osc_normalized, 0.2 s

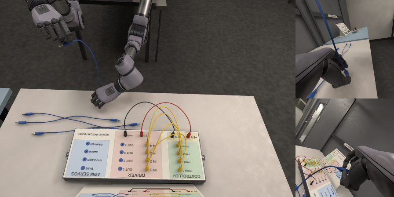R 709 -60 408, 39 35 -85, 69 51 52, 0, tips 15 35 109, 22 55 110, 5 45 63, -12 43 56, -28 40 51. L 650 -17 42, -19 -40 -90, -57 79 -23, 26, tips 15 -27 124, 22 -68 125, 5 -69 125, -13 -67 122, -32 -68 109. Base. Camera 1253 194 839, -61 3 -79, -1 100 4

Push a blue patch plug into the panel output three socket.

[0.000, 0.000, 0.000, 0.000, 0.000, 0.000, 1.00, 0.000, 0.000, 0.000, 0.000, 0.006, 0.006, 0.000, 0.000, 0.000, 0.000, 0.000, 0.000, 0.000, 0.000, 0.000, 0.000, -0.002, 0.003, 0.000, 0.000, 0.000, 0.64, 0.000, -0.013, -0.002, -0.001, 0.013, 0.000, 0.000, 0.010, 0.000, 0.001, 0.021, 0.000, 0.002, 0.020, 0.000, 0.000, 0.000, 0.000]
